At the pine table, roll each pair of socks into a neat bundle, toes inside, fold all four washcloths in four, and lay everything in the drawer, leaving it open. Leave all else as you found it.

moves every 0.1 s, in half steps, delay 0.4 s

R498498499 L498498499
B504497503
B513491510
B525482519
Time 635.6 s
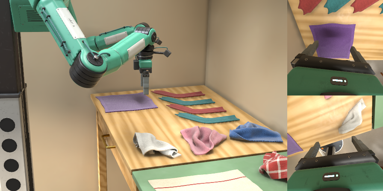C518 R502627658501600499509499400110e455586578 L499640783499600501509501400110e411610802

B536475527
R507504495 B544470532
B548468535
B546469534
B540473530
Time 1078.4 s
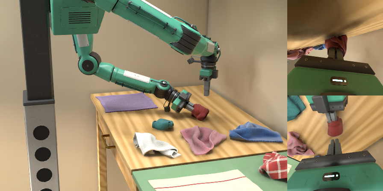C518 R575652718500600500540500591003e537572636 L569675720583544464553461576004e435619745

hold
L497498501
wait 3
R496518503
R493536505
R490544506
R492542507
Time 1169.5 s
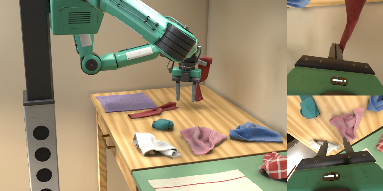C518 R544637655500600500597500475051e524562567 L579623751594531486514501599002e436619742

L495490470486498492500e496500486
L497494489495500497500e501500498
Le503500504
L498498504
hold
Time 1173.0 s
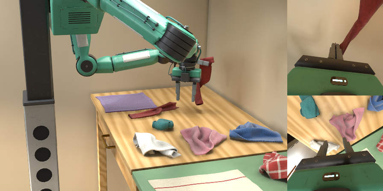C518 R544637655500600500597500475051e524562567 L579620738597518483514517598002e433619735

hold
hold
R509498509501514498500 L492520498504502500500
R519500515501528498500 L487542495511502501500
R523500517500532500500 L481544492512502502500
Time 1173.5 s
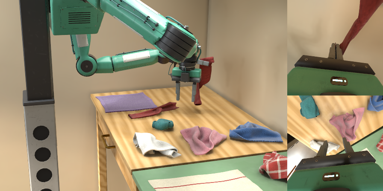C518 R544637655500600500597500475051e524562567 L579620738597518483514517598002e433619735

R522500518500532500500 L476534490512502502500
R523500517500532500500 L470524489510502503500
R521500516500532500500 L463514485510502503500
R523498517499534497500 L456510481507502504500
R523500517499534497500 L453508482507502504500
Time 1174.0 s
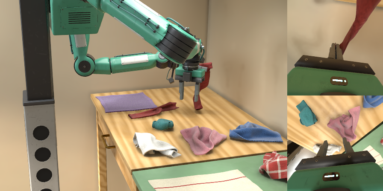C518 R549637658500600500589500454051e525565570 L576628736597520484515509598002e429620737

R522500518500532500500e511506522 L453508482508502502500
R523500517500532500500 L456512481510502503500
R523500517498532499500 L457516482509502505500e464498490
R523500517499532497503 L459518483506502506500e467496494
R523500517501532498500 L460522486506504506500e468496492
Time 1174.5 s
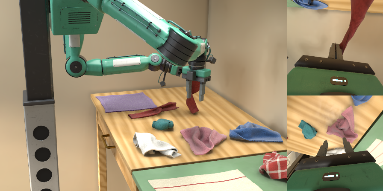C518 R555638663500600500570501429051e527567575 L565632731596525484516502599002e419620732

R522500518500532500500 L460524486509504505500e470496489
R521500516500532500500 L461526484509502505500e470496489
R523500517499532497500 L463526485506502506500e472494489
R523500517499532497500 L463526485506502506500e473494490
R523500517500532500500 L463526485506502506500e472494492
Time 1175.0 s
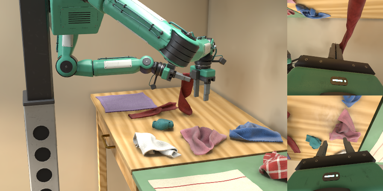C518 R562638666500600501549501413054e528569579 L555637727594530483519496598002e411619729

R523500517500532500500 L463526485507502504500
R523498517500532500500 L464526487507502504500
R521500516499532497500 L464528487508502506500
R521500516499530497500 L465528486506502506500
R516500513500524500500 L465528486506504506500
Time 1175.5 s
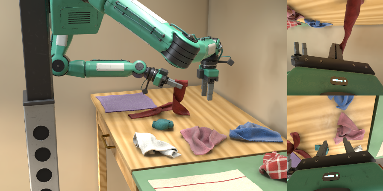C518 R569639671500600500517501401054e530572587 L545645721592536484521490597002e401617726

R511498508500516500500 L466528487507504504500
R504498505500508500500 L479518493
L492506498502500501500
hold
hold
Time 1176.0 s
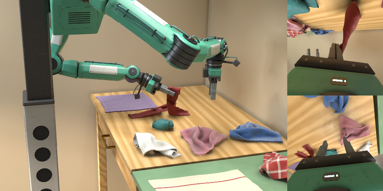C518 R575639674500600501493501400054e531574592 L536653717590542484524485596002e394615723

hold
hold
R496498503
L496498503
R496496503
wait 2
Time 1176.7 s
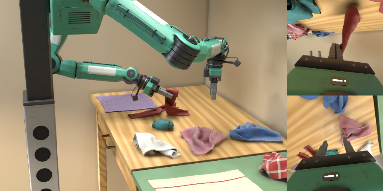C518 R575639675500600501492501400054e531574592 L535654717589542485524484596002e394615723

R499498502
R498498504499502497500 L496500500
R498500529499512497500 L482510488
R497502557500524500500 L463522476
R495502570500530500500 L467520480
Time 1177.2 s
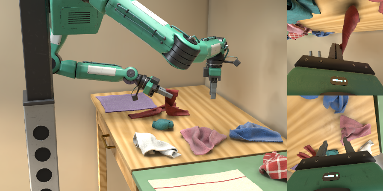C518 R575639675500600501492501400054e531574593 L535654717589542485524484596002e393615723

R494504571498530499500 L483510493498500499500
R492508566498530499500e506510565
R490512565498532499500e504510561
R490512562499532497500 L498498499
R488512561501530498500
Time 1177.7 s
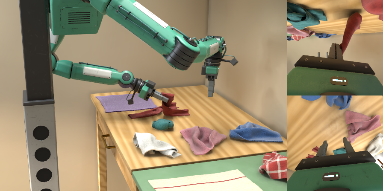C518 R574639686500600501474501403054e532577601 L529658713589542485524484596002e389613722

R487514559501530498500
R485518558500530500500
R484518555498530499500
R485518553499530497500
R484520551499530497500
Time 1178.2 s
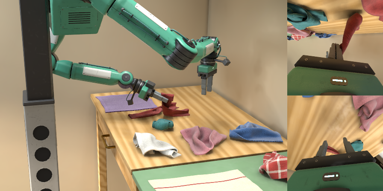C518 R572644705500600500445500416054e532582621 L529658713589542484524485596002e389613722

R483520550501530498500
R476524550501530498500e484508552
R469530549501530498500e482508551
R463536548500528500500
R459542544500528500500
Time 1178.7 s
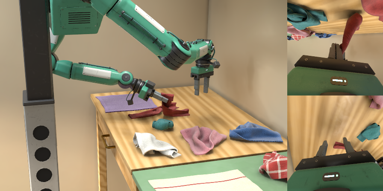C518 R568649720500600500424500435054e528585636 L529658713589542484524485596002e389613722

R460546537499528497500
R462548529499528497500
R471552521501522498500
R480554512501516498500
R488560505500508500500
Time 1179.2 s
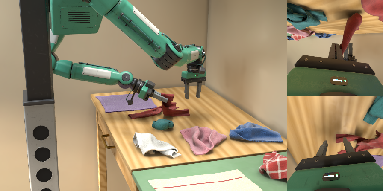C518 R558660732500600499409500458054e520589648 L529658714589542484524485596002e389613722

R490562502
R495540502
R497514501501500498500
R499498497
hold
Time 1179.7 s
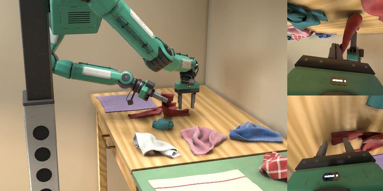C518 R554676735500600499404500470054e513592657 L529658714589542484524485596002e389613722

hold
hold
hold
hold
R501498498 L499498497
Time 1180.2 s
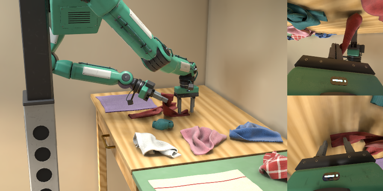C518 R553678735501600499404501470054e512593658 L529658713589542484524485596002e389613722

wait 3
R496500498
R496502498
R498504499
R498504499
R499502497
R498502499
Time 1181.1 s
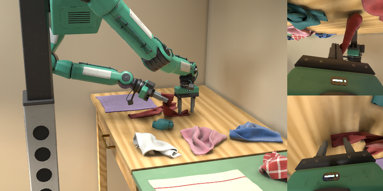C518 R554678735501600499404501470054e512593658 L529658713589542484524485596002e389613722

R498504499
R498504499
R498502499500500500492
hold
hold
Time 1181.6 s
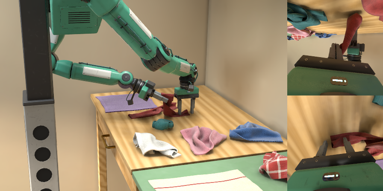C518 R554680735501600499404500470054e512592658 L529658713589542484524485596002e389613722

hold
R499502497501500498492
hold
R499504497501500498493
hold
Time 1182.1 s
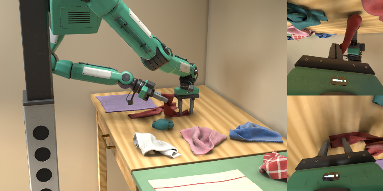C518 R554680735500600499405500470046e512592659 L529658713589542484524485596002e389613722

R499502497500500500497
hold
hold
R498504499
R498504499501500498493
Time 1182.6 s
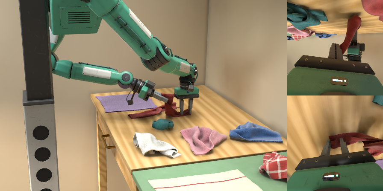C518 R554680735500600499405500470029e512592659 L529658713589542484524485596002e389613722

R499502497
hold
hold
R499504497501500498493
hold
